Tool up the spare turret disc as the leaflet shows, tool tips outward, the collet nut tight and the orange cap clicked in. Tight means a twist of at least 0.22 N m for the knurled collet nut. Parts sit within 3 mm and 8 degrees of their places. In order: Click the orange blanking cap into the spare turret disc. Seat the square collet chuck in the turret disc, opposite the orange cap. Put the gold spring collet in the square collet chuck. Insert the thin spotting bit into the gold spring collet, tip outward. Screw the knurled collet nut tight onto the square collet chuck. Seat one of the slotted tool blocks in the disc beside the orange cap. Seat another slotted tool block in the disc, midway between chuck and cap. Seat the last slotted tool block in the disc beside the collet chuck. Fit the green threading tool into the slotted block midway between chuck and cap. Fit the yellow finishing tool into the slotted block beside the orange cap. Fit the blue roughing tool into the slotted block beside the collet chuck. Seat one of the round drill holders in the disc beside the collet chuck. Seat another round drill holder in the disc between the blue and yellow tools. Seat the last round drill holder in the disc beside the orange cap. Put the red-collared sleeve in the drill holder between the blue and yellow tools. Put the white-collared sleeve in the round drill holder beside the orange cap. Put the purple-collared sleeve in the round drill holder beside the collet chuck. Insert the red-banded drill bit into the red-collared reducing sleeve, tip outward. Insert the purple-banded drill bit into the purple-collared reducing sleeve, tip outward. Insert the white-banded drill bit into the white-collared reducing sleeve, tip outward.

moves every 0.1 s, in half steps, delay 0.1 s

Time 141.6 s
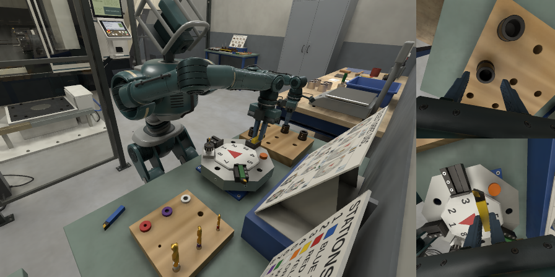C531 R554596414491599490570499429016e492532382 L614611486500600499449499414060e567562545

R524524588
R513528561
R501528534
R497522513
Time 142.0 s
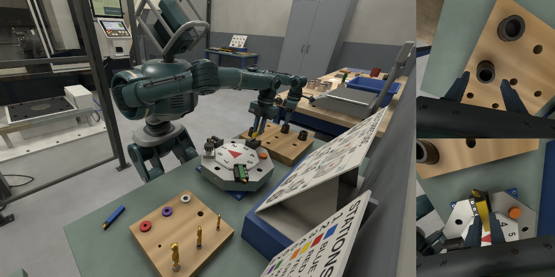C531 R558602431492599491570499429016e500537397 L614611486500600499449499414060e567562545

R496514505
R496508502
hold
hold
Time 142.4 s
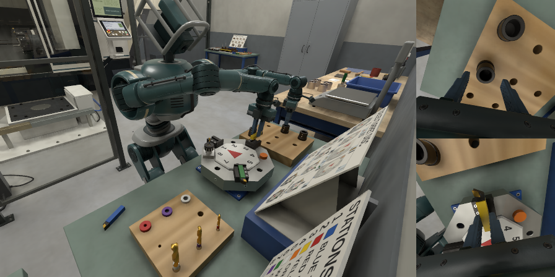C531 R558605432492599491570499429016e500537397 L614611486500600499449499414060e567562545

R500498500
hold
R500502500
R500510503
R500518503
R500518500
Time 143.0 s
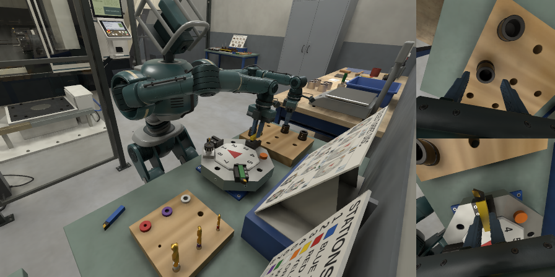C531 R558606432492599491570499429016e501538397 L614611486500600499449499414060e567562545

R498518499
R500518500
R500516500
R500510500e503500505
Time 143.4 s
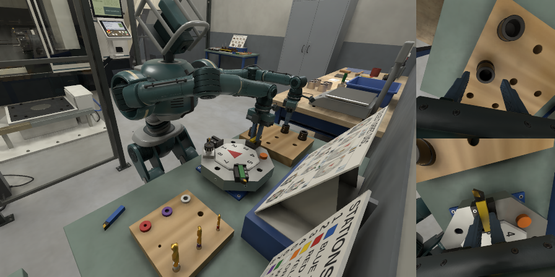C531 R558610432492599491570499429016e501540396 L614611486500600499449499414060e567562545

R500504500e501494506
hold
R500502500500500500500
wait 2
R500502500500500500519
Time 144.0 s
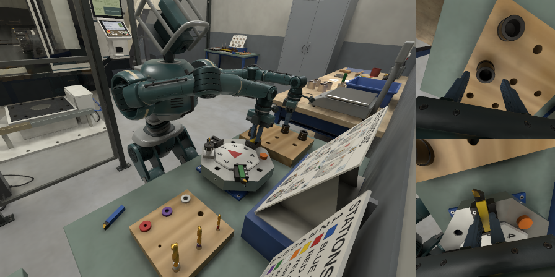C531 R558611432492599491570499429016e501540397 L614611486500600499449499414060e567562545

hold
hold
hold
hold
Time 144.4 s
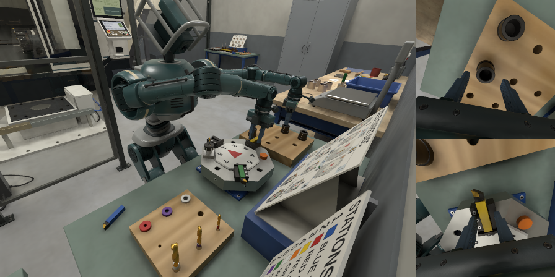C531 R558611432492599491570499429035e501540397 L614611486500600499449499414060e567562545

hold
R500490500
R498472499500498500500
R485464483502488501500
R466470460503470502500
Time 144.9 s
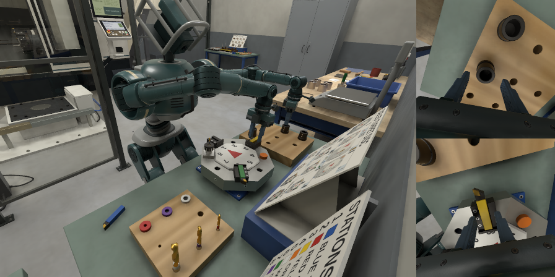C531 R557609432492599491571499429035e501538397 L614611486500600499449499414060e567562545

R444486435505448504500
R427500419509430505500
R415512414511420506500
R411516413508416506500
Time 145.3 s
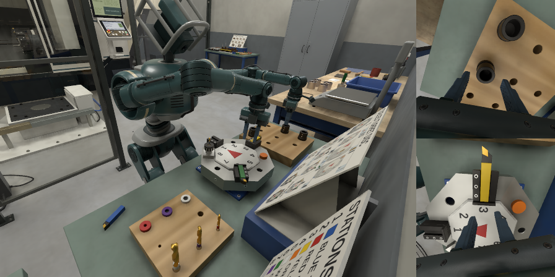C531 R547605419493599492591503459035e492534381 L614611486500600499449499414060e567562545

R409518415506416505500
R407518418509416505500
R404520418509414505500
R402520421506414505500
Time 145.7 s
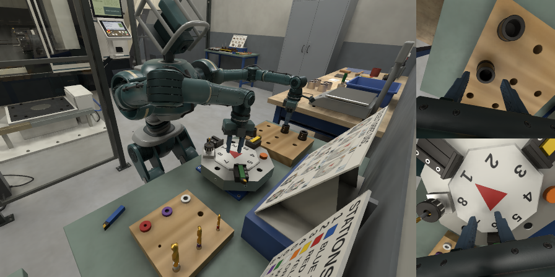C531 R527609401494600494598507520035e474536359 L614611486500600499449499414060e567562545

R399518424506414505500
R399518427507414503500e379524452
R398518429506414502500e371526463
R396518432506414502500e363530475
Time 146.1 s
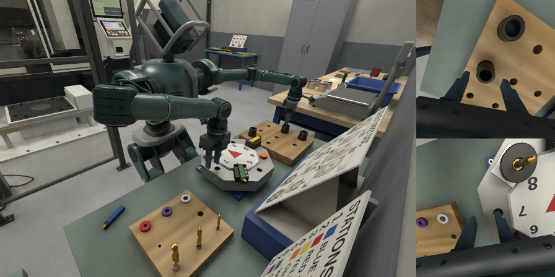C531 R506613384495600495566507575035e449541345 L614611486500600499449499414060e567562545

R395518436506414502500e358534489
R392518439504414501500e351542504
R391518441504414501500e346548520
R388518444504414501500e348554540
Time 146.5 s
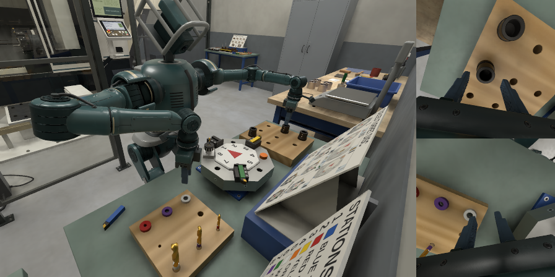C531 R483617370497600497508504600035e418549342 L614611486500600499449499414060e567562545

R389518447504414501500
R391518451503416500500
R391518454503418500500
R390516455503420500500
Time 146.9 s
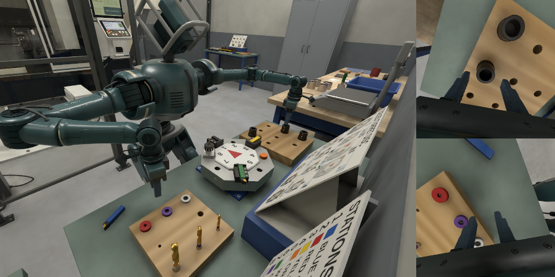C531 R459621358499600498447501585035e386562353 L614611486500600499449499414060e567562545

R397516459501426498500e417554598
R409518466500440500500
R429518474500458500500
R453516483499480502500
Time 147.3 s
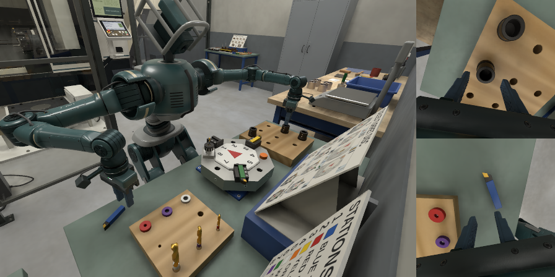C531 R437625350500600500411500546035e367573373 L614611486500600499449499414060e567562545

R472514490499494502500
R487512494
R495510496
hold
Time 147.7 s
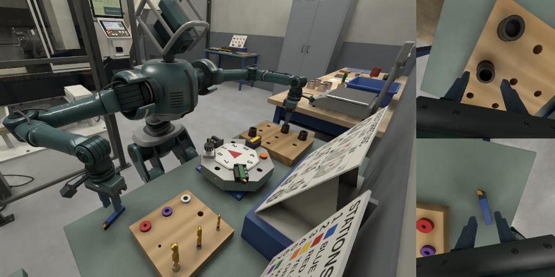C531 R430628347499600499407500538035e363574379 L614611486500600499449499414060e567562545

R500500500
hold
hold
R500516497
R498532493500498500500e500504500
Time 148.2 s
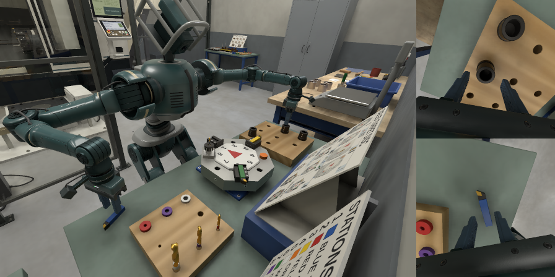C531 R430628347499600499407499538035e363574379 L614611486500600499449499414060e567562545

R497534495
R498528499
R500520500
R503512500
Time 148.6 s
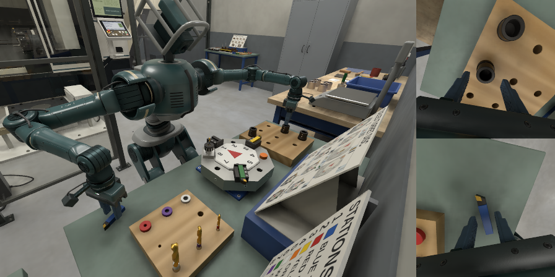C531 R429635346499600499407499537035e363574379 L614611486500600499449499414060e567562545

R500504500
hold
hold
hold
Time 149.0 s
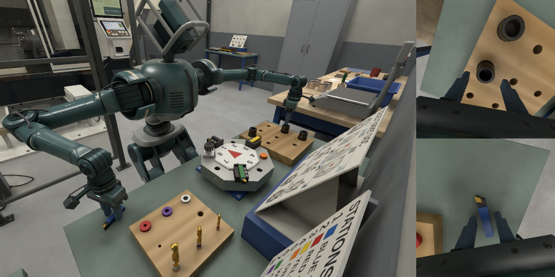C531 R430636346499600499407499537035e363574379 L614611486500600499449499414060e567562545

R500500500500500500466
hold
hold
hold
hold
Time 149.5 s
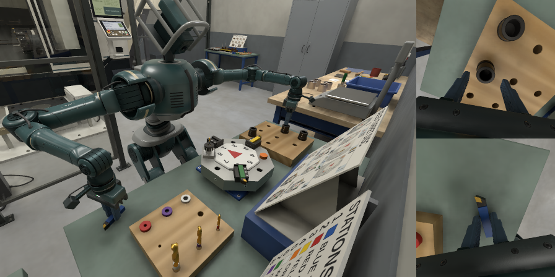C531 R430636346499600499407499537016e363574379 L614611486500600499449499414060e567562545

hold
R503490500
R507470501500502500500
R529454505500512500500e513500477
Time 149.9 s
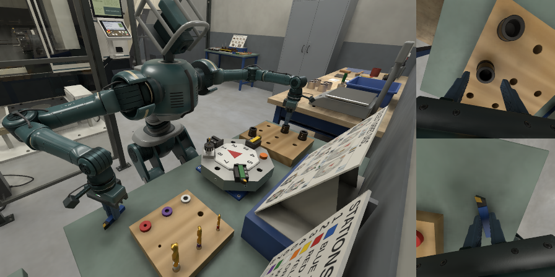C531 R430635346499600499407499537016e363574379 L614611486500600499449499414060e567562545

R561444513500526500500e532492447
R591442521500538500500e556474417
R606446531500544500500e575460403
R610452539502548501500
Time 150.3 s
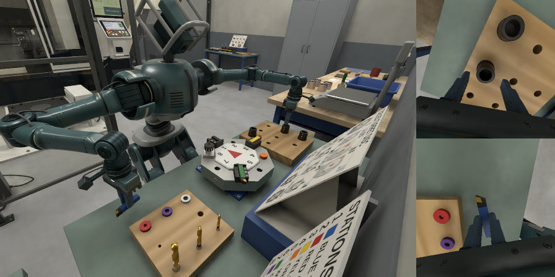C531 R445623350499600499417500556016e370571368 L614610486500600499449499414060e567562545

R609452543500552500500
R607452549501552498500
R605452558501552498500
R600450564501554498500e623424455
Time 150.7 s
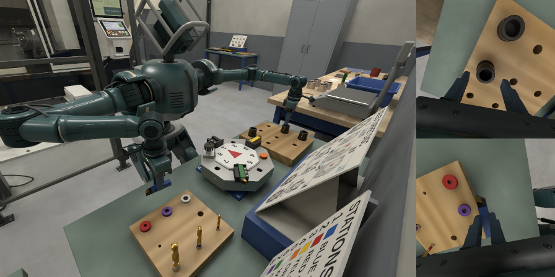C531 R468613360499600499443500582016e392558349 L614611486500600499449499414060e567562545

R593450572500556500500
R587448577500556500500
R581450585501556498500
R576450591500556497500e615434513
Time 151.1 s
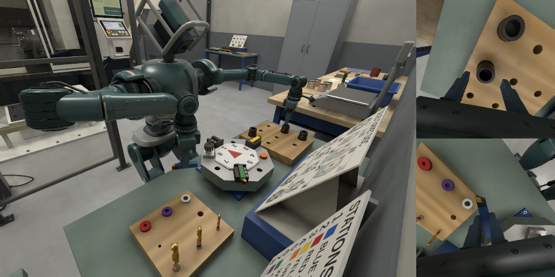C531 R488602376499600499481501598016e419543343 L614611486500600499449499414060e567562545

R568452598500556497500e611430527
R560456604501554498500e607432539
R553460609501554498500
R547470614501552498500
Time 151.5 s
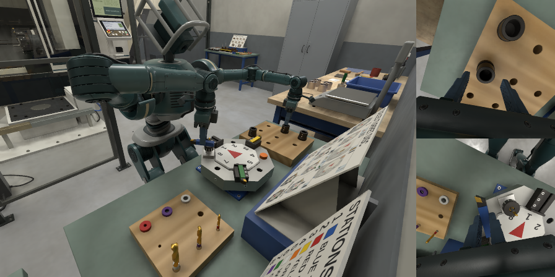C531 R501592398500600499521501598016e443528348 L614610486500600499449499414060e567562545

R540482619501550498500
R531502615501548498500
R523522606501544498500e578466578
R517540585501540498500
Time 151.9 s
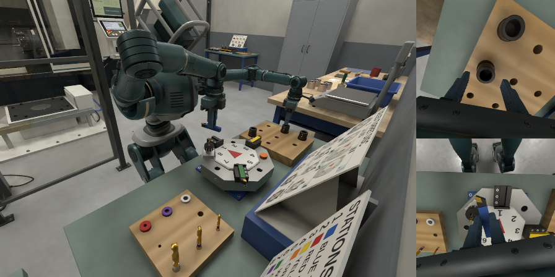C531 R508590423500600499554501584016e464517363 L614611486500600499449499414060e567562545

R512554558501534498500
R508556532501522498500
R503544512501510498500
R502526504501504498500
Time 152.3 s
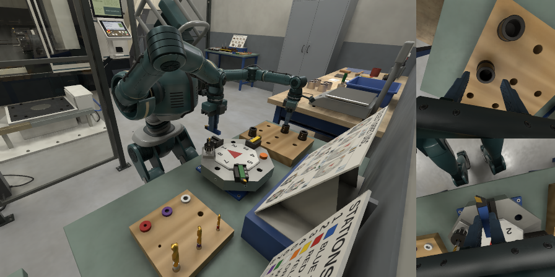C531 R510601434500600499570500571016e476515375 L614611486500600499449499414060e567562545

R502514501
R500508500
R500504500
hold
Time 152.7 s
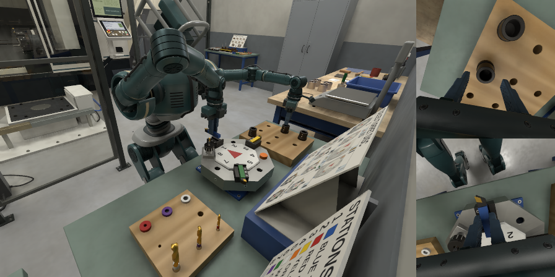C531 R510605435501600500571500571016e478516376 L614611486500600499449499414060e567562545

hold
R500506500 L500516500500500500494
R500514500501498498500 L500532500
R500518500 L499540502
